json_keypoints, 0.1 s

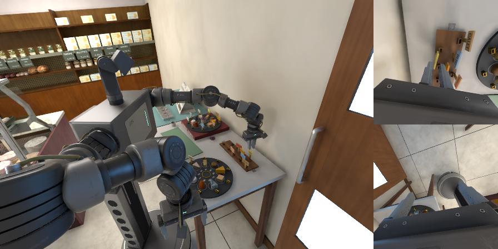R 410 -360 1141, 0 0 -100, -88 -47 0, 110. L 698 278 966, 0 0 -100, -92 -40 0, 17. Base. Camera 519 -637 1667, -21 84 -50, 98 18 -9
{"right": {"points": [410.1, -360.5, 1260.9, 467.6, -329.7, 1141.0, 353.1, -391.2, 1140.7]}, "left": {"points": [698.1, 278.1, 1085.8, 680.9, 270.7, 965.8, 714.9, 285.4, 965.8]}, "base": [0.0, 0.0, 0.000]}

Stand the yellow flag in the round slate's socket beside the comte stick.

{"right": {"points": [409.8, -359.9, 1261.4, 467.3, -328.7, 1141.6, 352.9, -390.4, 1141.2]}, "left": {"points": [698.4, 278.7, 1077.7, 681.8, 271.1, 957.7, 715.8, 285.6, 957.7]}, "base": [0.1, 0.0, 0.000]}
